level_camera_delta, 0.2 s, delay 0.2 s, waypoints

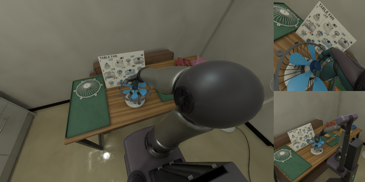R -14 526 458, 0 100 1, -39 -1 92, 27, tips 20 26 125, 23 67 125, 5 68 125, -10 42 56, -22 42 51. Base. Camera 708, 0 79 62, 100 0 0

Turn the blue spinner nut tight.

R498506497499492500485t498528490i499486496m501488495r500499501l501499501 B500499500
